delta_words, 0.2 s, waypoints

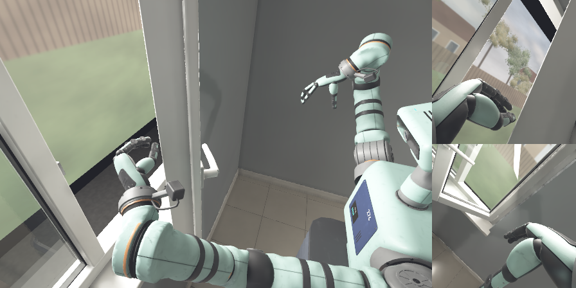R 358 316 677, 0 100 0, -93 0 35, 81, tips 13 -10 103, 18 89 104, 3 90 105. L -127 267 356, 26 6 96, 90 36 -26, 4, tips 13 -31 104, 18 -48 105, 4 -47 105. Camera 1815, 2 59 81, 100 -3 0

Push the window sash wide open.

R right 0 L right 22 away 5 cw 1 close 1t500500500i500500500m499500500
